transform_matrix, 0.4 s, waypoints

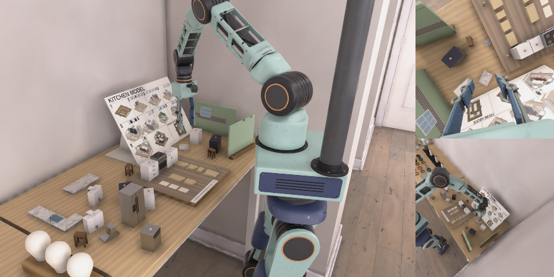R 398 -414 133, -5 3 -100, 56 83 0, 60. Base. Camera 117 888 662, 13 -90 -41, -99 -15 1
matrix: -0.830 0.556 -0.046 0.398 0.556 0.831 0.030 -0.414 0.054 -0.001 -0.999 0.133; gripper: 0.060
base: 0.000 0.000 0.000

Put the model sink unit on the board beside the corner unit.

matrix: -0.362 0.932 -0.009 0.387 0.932 0.362 0.019 -0.457 0.021 -0.001 -1.000 0.129
